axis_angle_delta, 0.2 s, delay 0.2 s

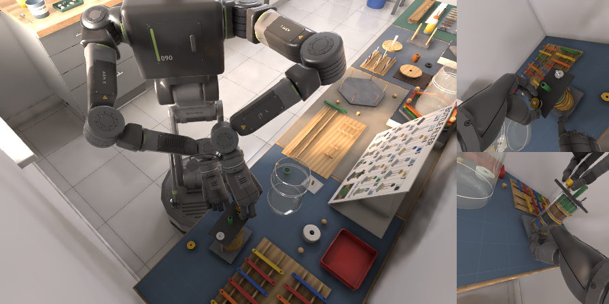R 432 97 10, 20 5 -98, 96 21 20, 0, tips 32 78 95, 29 109 122, 6 40 64, -10 37 59, -22 37 54. L 513 145 169, 0 0 -100, -91 -43 0, 27, tips 14 -25 124, 24 -67 125, 5 -68 125, -10 -41 58, -22 -41 52. Base. Camera 865 92 893, -61 4 -79, 9 100 -2

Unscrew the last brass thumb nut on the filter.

right position: -0.3 -0.2 -0.6; rotation: -0.46 0.88 -0.07 1.7; thumb: 0.0 0.0 0.0; index: -0.1 -1.1 0.3; middle: 0.0 0.0 0.1; ring: 0.0 0.0 0.0; little: 0.0 0.0 0.1
left position: 0.0 0.1 0.0; rotation: 0.00 0.01 -1.00 45.9; gripper: 2.9; thumb: 0.1 0.0 0.0; index: 0.0 -0.1 0.0; middle: 0.1 -0.1 0.0; ring: 0.0 0.1 0.5; little: 0.1 0.1 0.4
base: 0.0 0.0 0.0
